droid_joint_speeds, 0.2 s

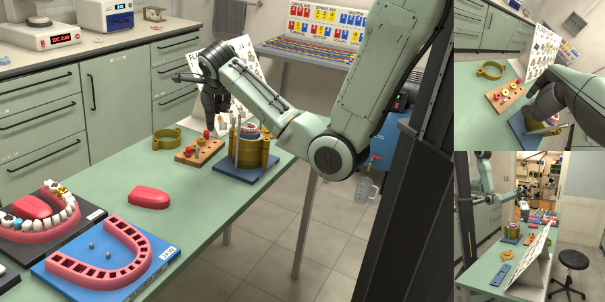R joints 55 5 112 -33 -90 48, 271 -460 1005, -3 -7 -100, -36 -93 8, 10, tips 19 35 149, 21 77 151, 8 53 89, -13 48 80. Torso joints 796. Base. Camera 567 557 1489, -28 -83 -48, -95 29 6

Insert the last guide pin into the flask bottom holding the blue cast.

[-0.11, 0.24, -0.85, -0.20, 0.29, 0.67, 0.91, 0.000, 0.000, 0.000, 0.000, 0.000, 0.000, 0.000, 0.000, 0.000, 0.000, 0.000, 0.000, 0.000, 0.000, 0.000, 0.00]
